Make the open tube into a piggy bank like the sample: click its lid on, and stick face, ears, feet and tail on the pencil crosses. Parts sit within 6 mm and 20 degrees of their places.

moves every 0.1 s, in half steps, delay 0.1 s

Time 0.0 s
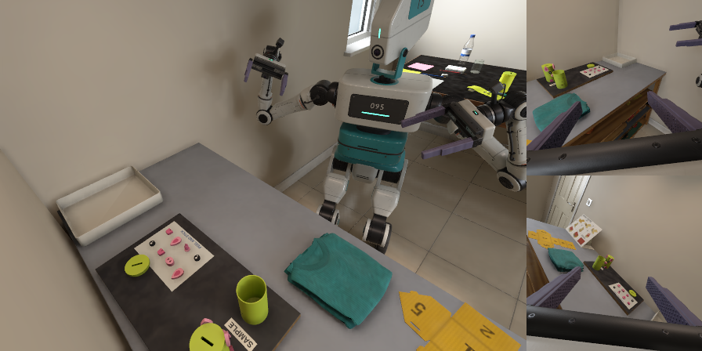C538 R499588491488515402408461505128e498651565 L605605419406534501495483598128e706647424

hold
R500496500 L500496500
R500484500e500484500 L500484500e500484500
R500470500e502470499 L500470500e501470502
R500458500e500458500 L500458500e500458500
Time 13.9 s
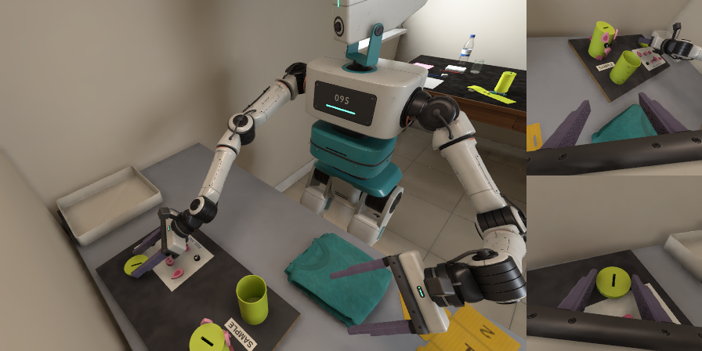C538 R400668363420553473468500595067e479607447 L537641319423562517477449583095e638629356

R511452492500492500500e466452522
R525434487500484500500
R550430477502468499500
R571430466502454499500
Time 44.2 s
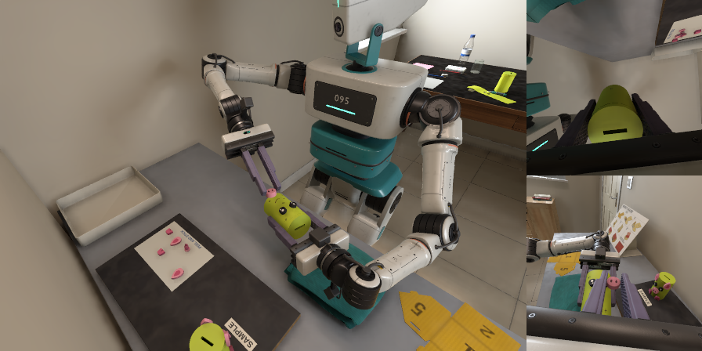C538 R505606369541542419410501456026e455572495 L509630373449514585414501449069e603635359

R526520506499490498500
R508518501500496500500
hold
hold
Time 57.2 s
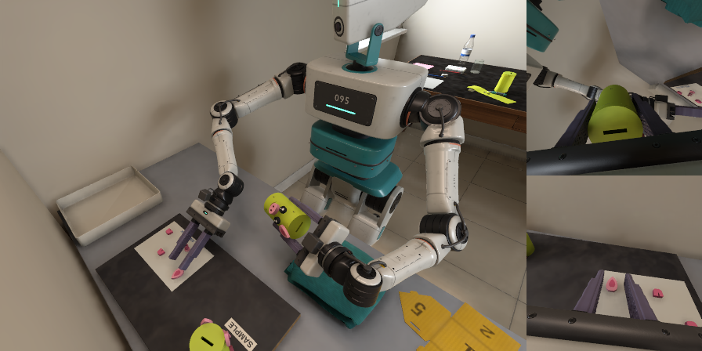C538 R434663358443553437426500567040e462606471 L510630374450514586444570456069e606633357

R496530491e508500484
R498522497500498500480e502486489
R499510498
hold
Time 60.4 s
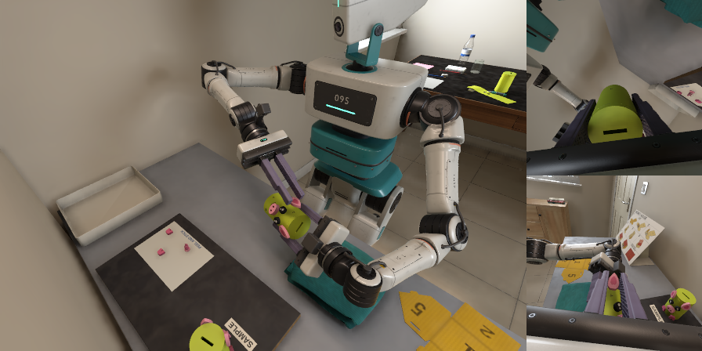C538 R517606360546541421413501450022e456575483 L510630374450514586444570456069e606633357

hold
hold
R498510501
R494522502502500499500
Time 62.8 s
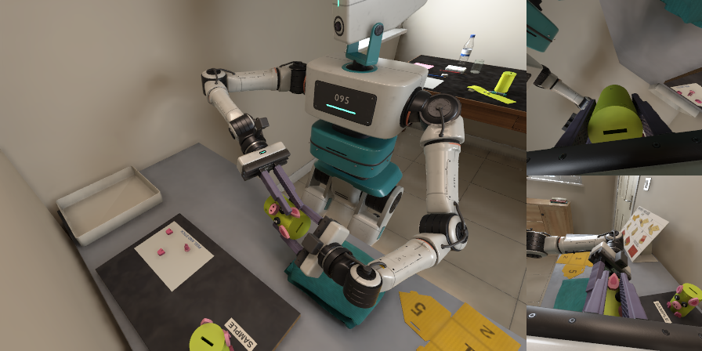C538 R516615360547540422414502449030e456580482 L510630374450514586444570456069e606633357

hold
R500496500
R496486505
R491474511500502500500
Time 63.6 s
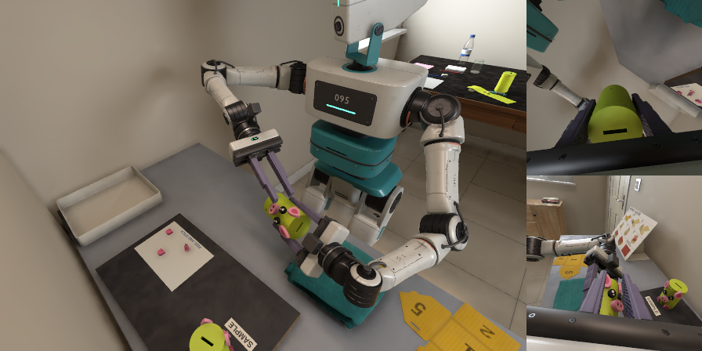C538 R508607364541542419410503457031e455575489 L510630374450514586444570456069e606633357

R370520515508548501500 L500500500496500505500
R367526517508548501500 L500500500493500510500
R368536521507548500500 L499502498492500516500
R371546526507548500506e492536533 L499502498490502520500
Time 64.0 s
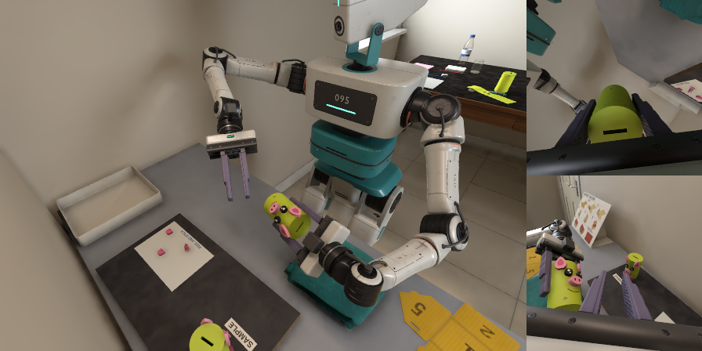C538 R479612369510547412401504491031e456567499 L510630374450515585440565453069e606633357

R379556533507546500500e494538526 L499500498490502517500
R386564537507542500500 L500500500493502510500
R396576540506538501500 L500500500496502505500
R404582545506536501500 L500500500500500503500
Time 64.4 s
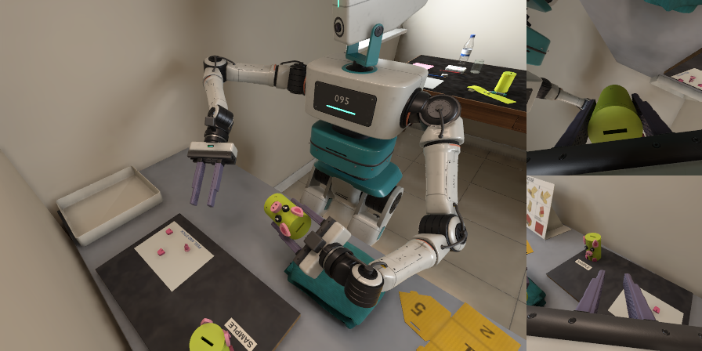C538 R453625377482551416403504524037e454576506 L510630374449514585433555451069e606634357

R409586548506536501500e498546514
R412586549506536501500e500540510 Le501498502
R413588548506534501500e501540502
R417586545506532501500e502540499
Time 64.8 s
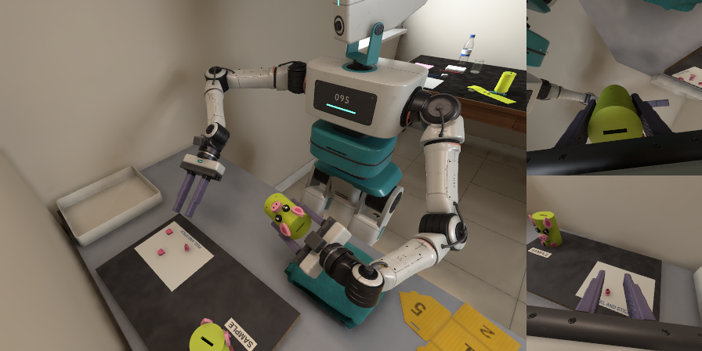C538 R433644387460555426413503549037e454587509 L510630374449514585433555450069e606634358

R430572540506528501500e502536496
R444556535503522500500e502526496 L500498500
R460540524503516500500
R475526513503510500500
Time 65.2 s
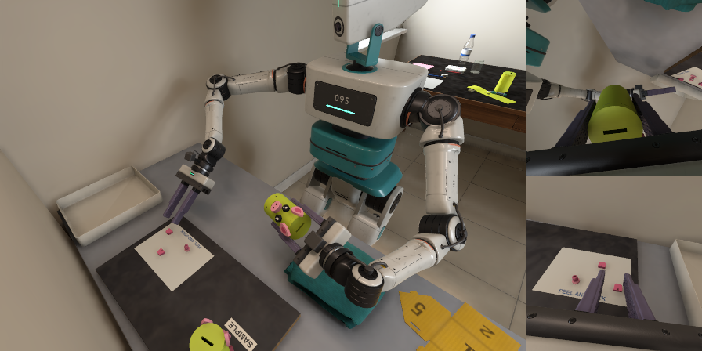C538 R419659396447556437424501565037e454594509 L510630374449514585433555450069e606634358

R489512505
R497502502500502500500
hold
hold
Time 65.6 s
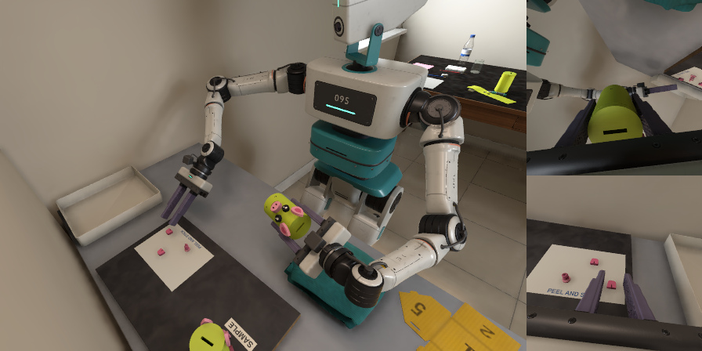C538 R417661397445557439426500567037e454596508 L510630374449514585433555451069e606634358

R496508495
R493520490
R491528487
R491532487
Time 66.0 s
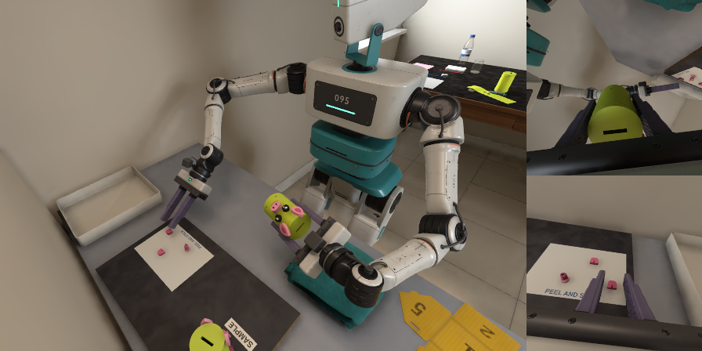C538 R416664396445557439426500567037e454597507 L510630374449514585433555451069e606634358

R496528491e505528489
R499522498500500500481e508538504
R498512501
hold
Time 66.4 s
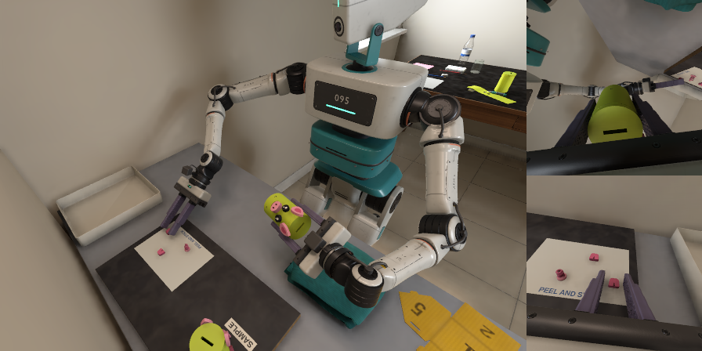C538 R415670394445557439426500567037e455603505 L510630374449514585433555450069e606634358

hold
R500496500
R500486500
R503472500500500500496
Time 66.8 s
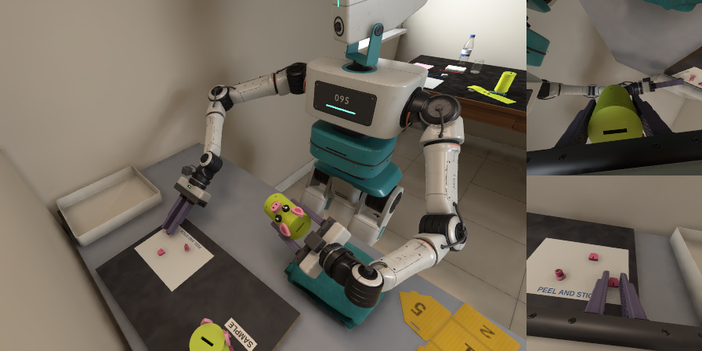C538 R415669394445557439426500567021e455604505 L510630374449514585433555451069e606634358

R510450497500496500500
R523432491500490500500
R546420479497480500500
R569414470497472500500e495454514
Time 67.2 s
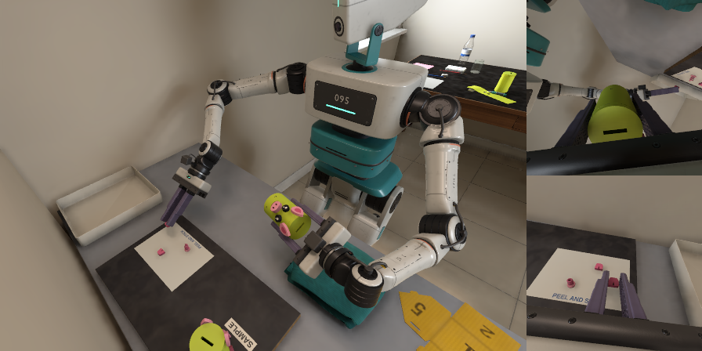C538 R418657393448557436422500563021e455599508 L510630374449514585433555451069e606634358

R580410467496466501500e496450515
R583408468496466501500
R584408466497464500500
R584408466497464500500
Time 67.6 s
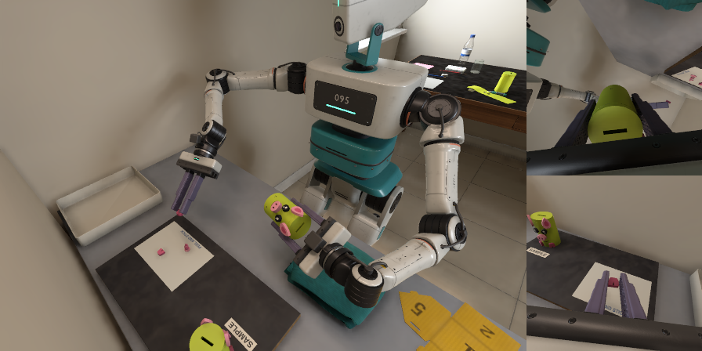C538 R436637385466554424409501542021e454589511 L510630374449514585433555451069e606634358

R589412470494464499500e502452499
R597418474494460499500
R606428480496456501500
R616440486496454501500
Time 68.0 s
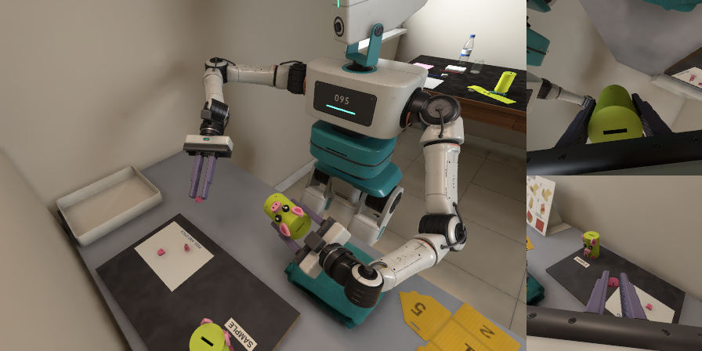C538 R456618379489552415401502514021e454579511 L510630374449514585433555451069e606635358

R626458493494450499500
R630470500494448499500
R630478505494448499500
R625486509494450499500
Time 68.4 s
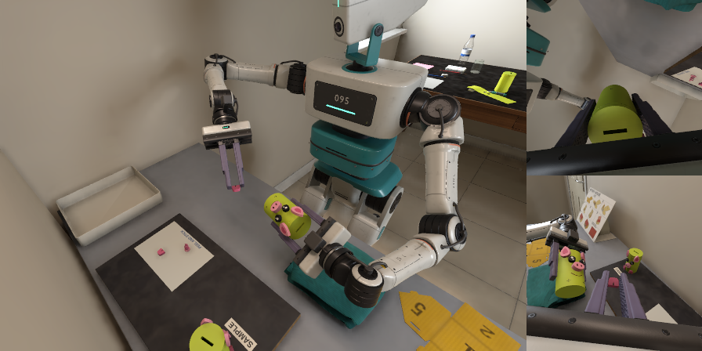C538 R484609378521548415403501477021e454576509 L510630374449514585433555451069e606635358

R607494509494456499500
R583504506496466501500
R548516502497480500500
R519522499
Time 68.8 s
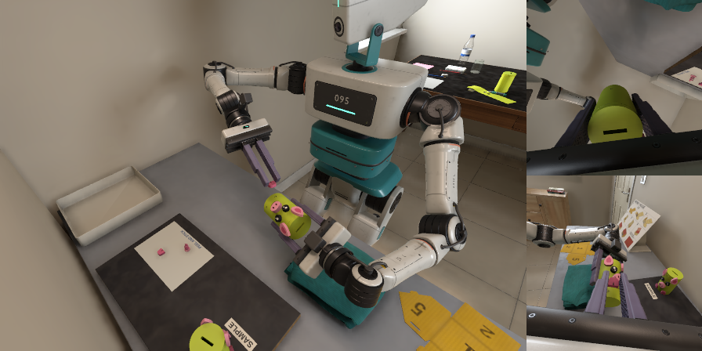C538 R505608379545546423414500450021e454581503 L510630374449514585433555451069e606635358

R504514499
hold
L500500500
hold
R498502501500500500509
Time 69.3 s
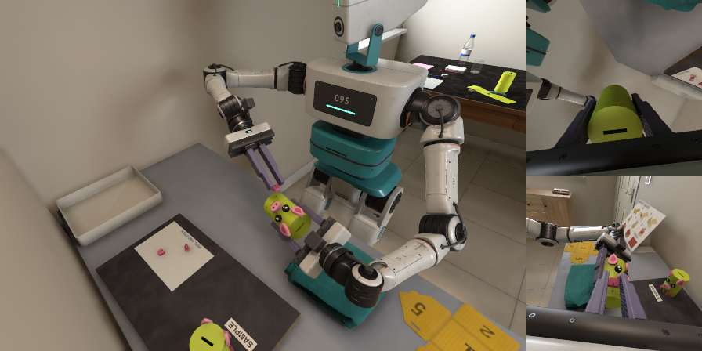C538 R506611379546545424414500449021e453583502 L510630374449514585433555451069e606635358

R497512500503498498500
R494520499504498495500
R494522499503498493500
R496522498504500495509
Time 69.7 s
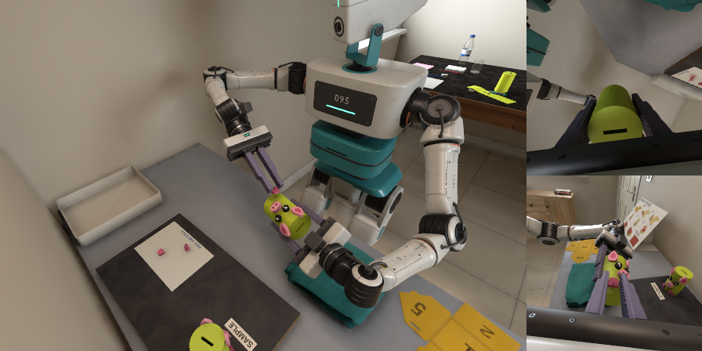C538 R505614379548545425415503448021e453585502 L510630374449514585433555451069e606635358

R499520498503500498509
R502518499
R500510500500500500509
R500504500500500500509
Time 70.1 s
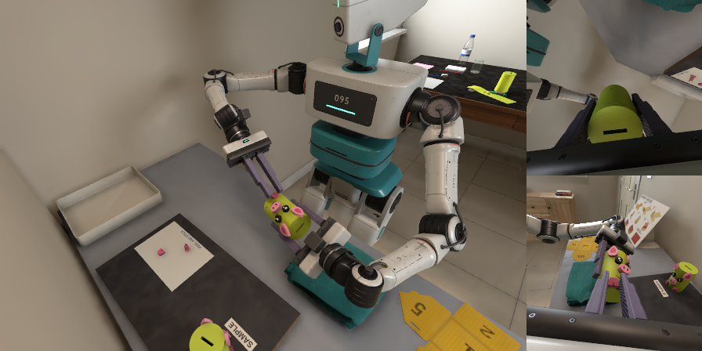C538 R505618379549546426415506447021e453587501 L510630374449514585433555450069e606635358

hold
hold
R500502500500500500510
R500502500500500500506e498490501
Re502492499
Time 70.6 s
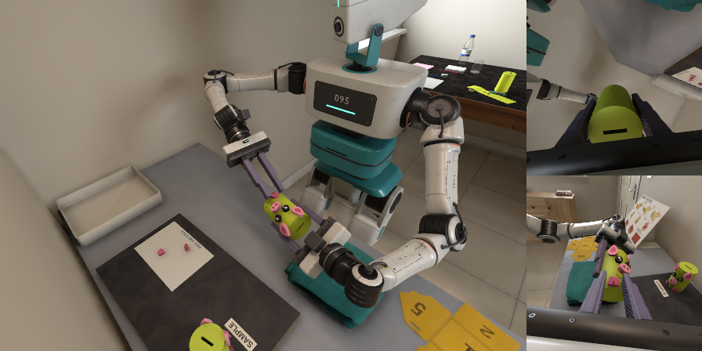C538 R505618379549545426415506447031e453588502 L510630374449514585433555450069e606634358

hold
R500494503
R496482508
R481468511500504500500
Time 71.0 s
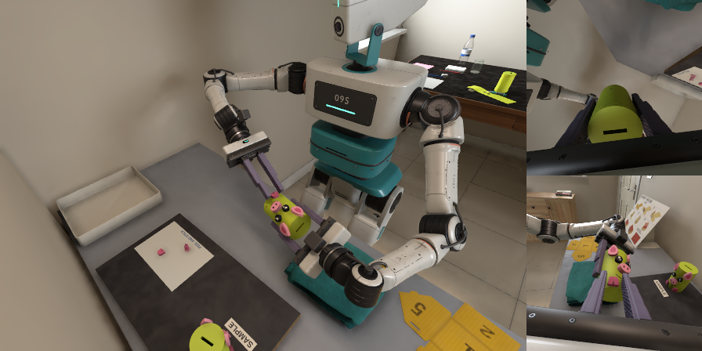C538 R505618379549545426415506447027e453587502 L510630374449514585433555451069e606634358

R459458508501512502500
R429470494501526502500
R401496475504540502500
R378518464506550501500 L500500500497500502500
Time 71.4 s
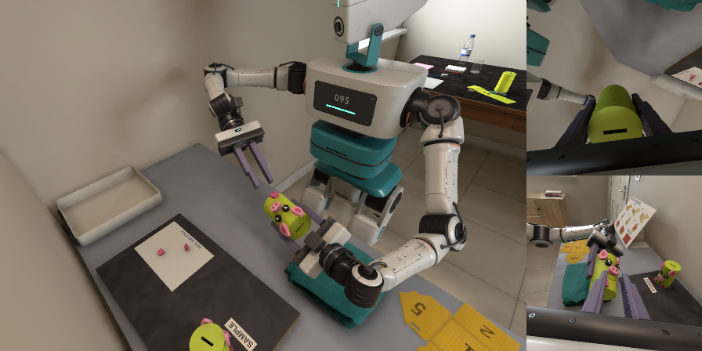C538 R496610380541546421410505457027e454582506 L510630374449514585433555451069e606634358

R372528462504554502500 L499500498494502509500
R372538469504554502509 L499500498490504517500
R375548477505554504500 L497500500484504526500
R379562486505552504500 L496500498479506535500
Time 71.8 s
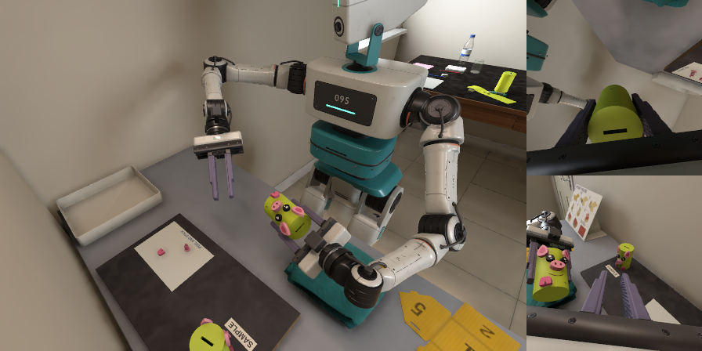C538 R472615373512549414401505489027e454577505 L510630374449514585429550450069e606634358

R386576496504550502500 L496502498473508544500
R392586504502546503500e498556480 L495502496466510552500e494500502
R401594510502542503500e500558480 L496500498462510560500e484506509
R407596515504542502500e504562478 L496498498461510562500
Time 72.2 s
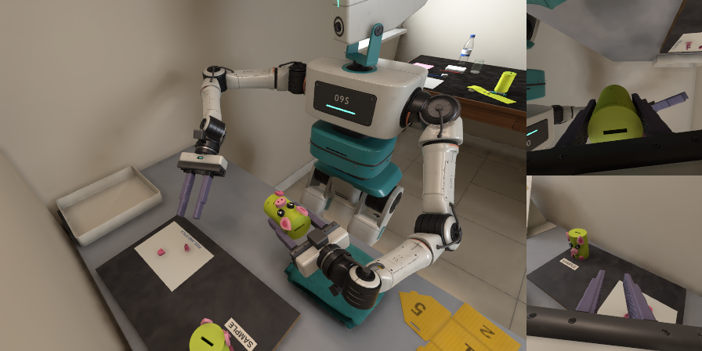C538 R443632372476552418405503530036e453585501 L509630373450514585415511448069e604635358

R411596517504540502500e506560471 L494500499465510557500
R420588516502536503500e508554467 L496500498471508548500
R433574513501532502500 L498498497478506538500
R451554511503524500500 L499498498483504527500
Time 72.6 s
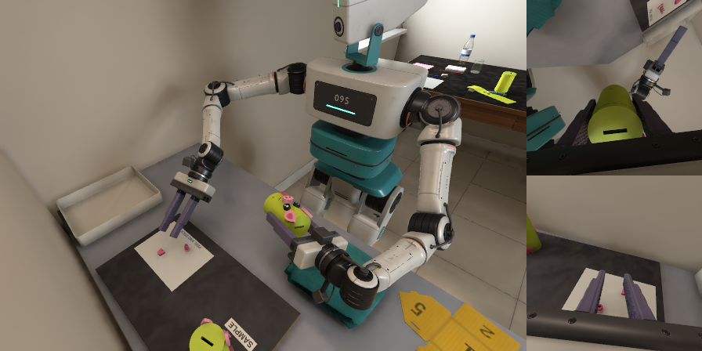C538 R424652375453553430418501557036e454597495 L508630373450514585418461458069e601636360

R469538508503516500500 L498498501488502518500
R482522506501508502500 L498498501493502510500
L500500500
R498500501500502500500
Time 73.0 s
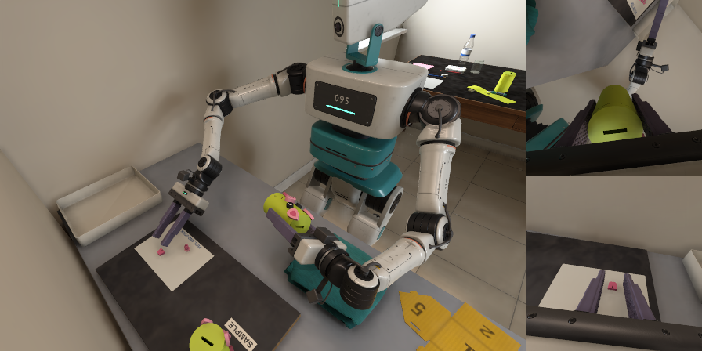C538 R416660377444554437425500567036e456603491 L508630373449514585424446464069e600636361

hold
hold
R496510495
R492522489
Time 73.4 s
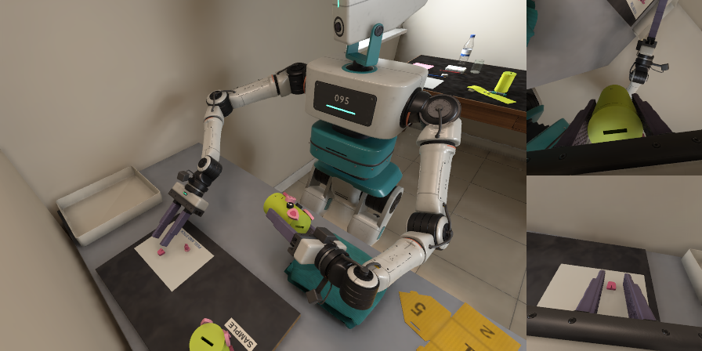C538 R416661377443554438426500567036e456603491 L508630373449515585424445465069e600636361

R491530487 L500500500501500502500
R492532489
R494528492
R499524496500500500481
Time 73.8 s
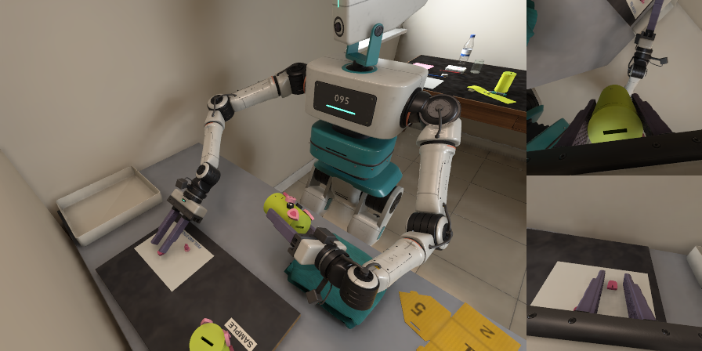C538 R414667375443554438426500567036e457606488 L508630373449514585425445464069e600636361

R500512500
hold
hold
hold
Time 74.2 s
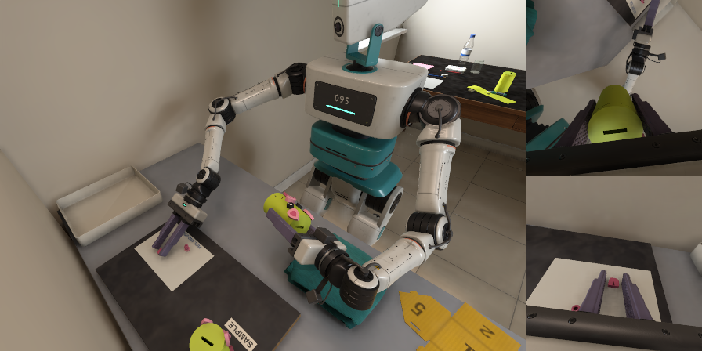C538 R414670374443554438426500567021e458608487 L508630373449514585425445464069e600636361

hold
R500498500
R500486500
R502470499e494478505
R510450497499496498500e489466513
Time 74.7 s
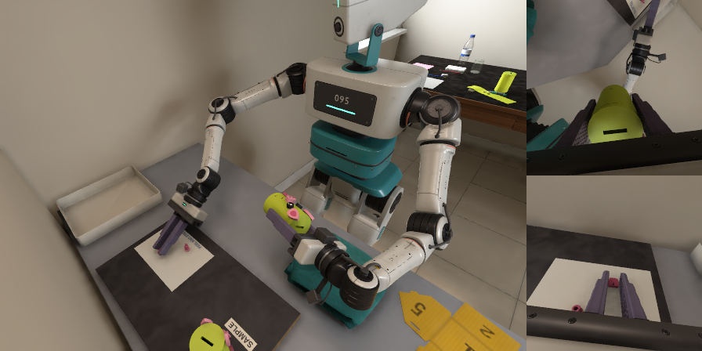C538 R414669374443554438426500567021e458608487 L508630373449514585425445464069e600636361

R524432495499490498500e487460519
R547418491497480500500e486454525
R569412487496470501500
R581408486496466501500
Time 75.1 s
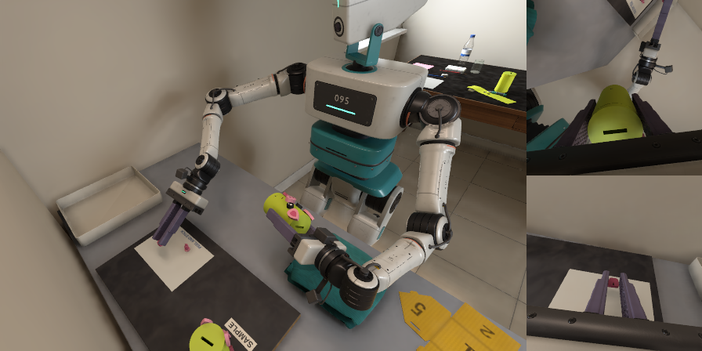C538 R420654373449553433421501561021e455599491 L508630373449514585425445464069e600636361

R586406485496464501500
R586406485497464500500e494440522
R587406487497464500500e497436520 Le500502500
R592410491496462501500e500442517
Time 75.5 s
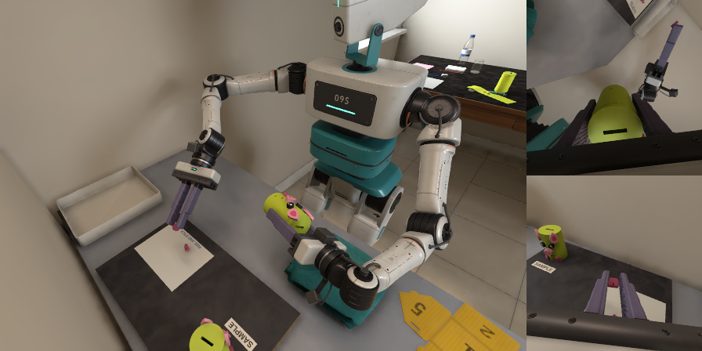C538 R438634370468551420408502538021e453588497 L508630373449514585425445464069e600637361

R601418496494458499500e502446520
R610432505494454499500e505450524
R617444512494452499500e505462521
R623456520493452500500e504474519
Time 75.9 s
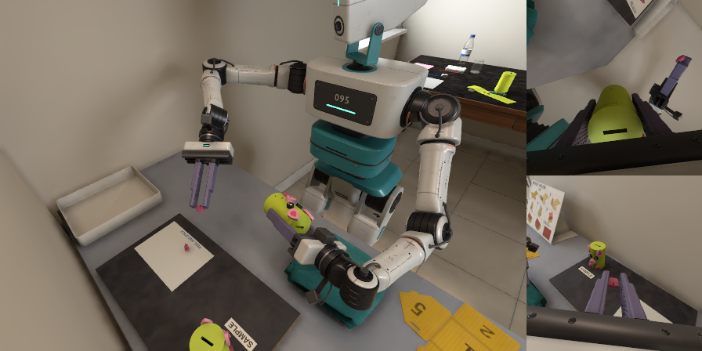C538 R460616369494548412400502508021e454576502 L508630373449514585425445464069e600637361

R627470529493450500500e502494516
R626482535494450499500e497526512
R621486534494452499500e495538504
R604496531496458501500
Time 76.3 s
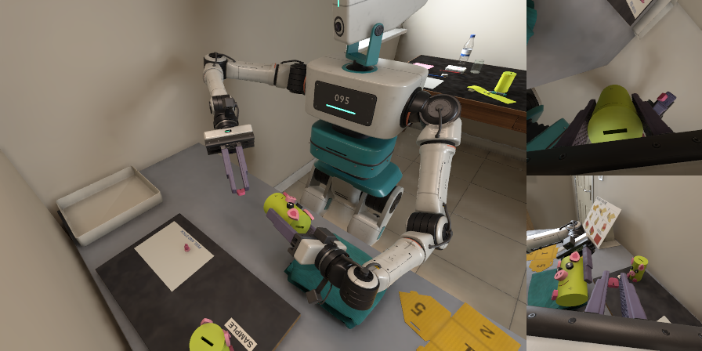C538 R487608374526543414404502472021e454575506 L508630373449514585425445464069e600636361

R582504525496466501500
R548514512497480500500
R521522502
R506516498500498500500
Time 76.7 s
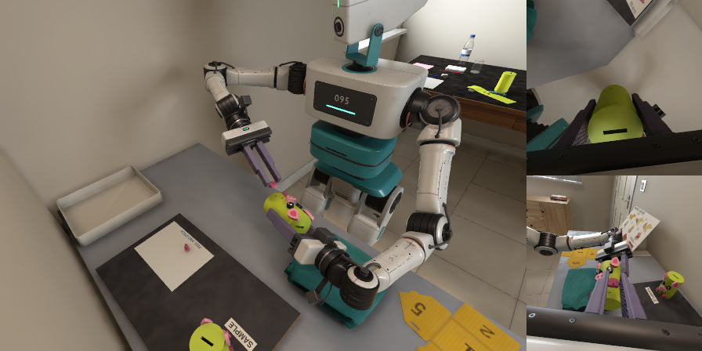C538 R505609379546541421414500450021e453582505 L508630373449514585425445464069e600637361

hold
hold
hold
R497512500503500498509
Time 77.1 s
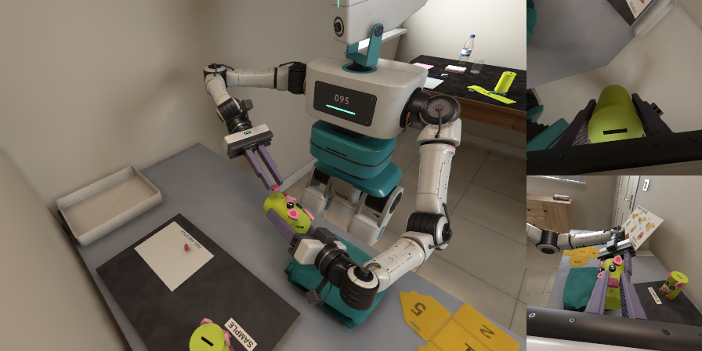C538 R506611379547541422414500449021e453583504 L508630373449514585425445464069e600636361

R497522500505500494500
R496526498505500494500
R496524498504500495500
R499520498502500499509
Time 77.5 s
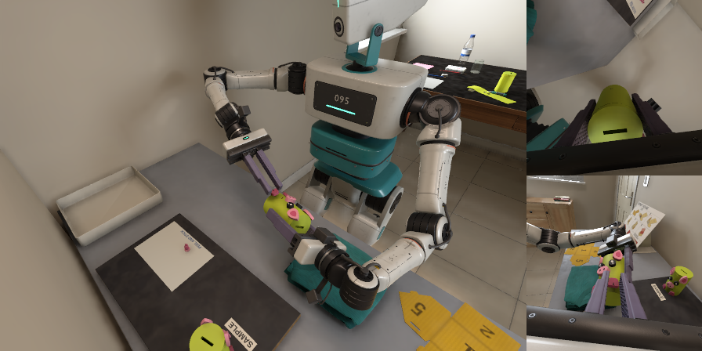C538 R505615379548542423414505449021e453585503 L508630373449514585425445464069e600636361

R502514499500500500509
R502508499
R503506500500500500509
hold
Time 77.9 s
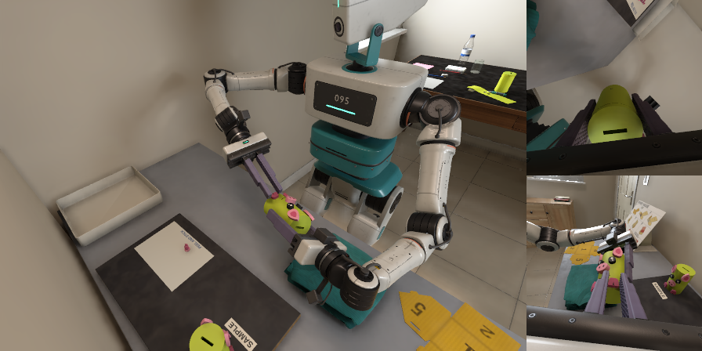C538 R505618378549541423414505449021e453587503 L508630373449515585425445465069e600636361

hold
R500504500502500499510
R500504500502500499506
hold
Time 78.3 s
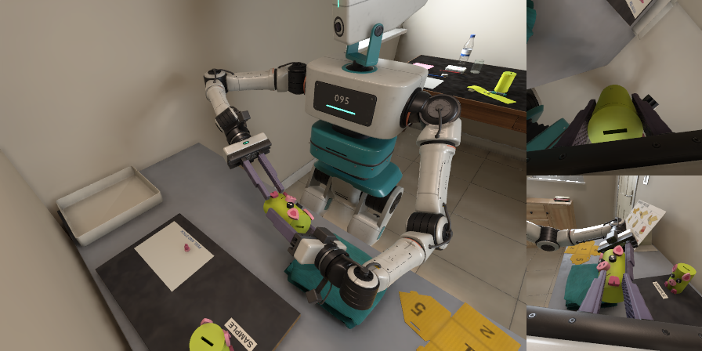C538 R505618379549541423414506449031e453587503 L508630373449514585425444465069e600636361

hold
R500496500
R496486505
R490472510501502502500
